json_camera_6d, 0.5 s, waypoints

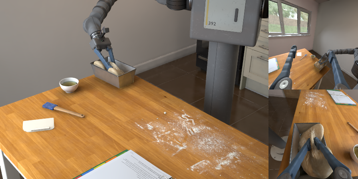R -108 -105 1933, 42 86 -29, -72 12 -69, 7. L 268 -402 1574, -100 5 7, 4 -44 89, 124. Camera 899, -1 -88 -48
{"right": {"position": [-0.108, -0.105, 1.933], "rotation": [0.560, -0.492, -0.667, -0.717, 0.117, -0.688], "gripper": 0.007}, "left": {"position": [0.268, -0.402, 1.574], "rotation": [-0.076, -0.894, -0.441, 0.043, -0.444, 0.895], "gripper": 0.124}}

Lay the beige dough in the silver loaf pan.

{"right": {"position": [-0.104, -0.092, 1.946], "rotation": [0.540, -0.485, -0.688, -0.724, 0.150, -0.674], "gripper": 0.006}, "left": {"position": [0.268, -0.402, 1.574], "rotation": [-0.077, -0.894, -0.441, 0.043, -0.445, 0.895], "gripper": 0.124}}
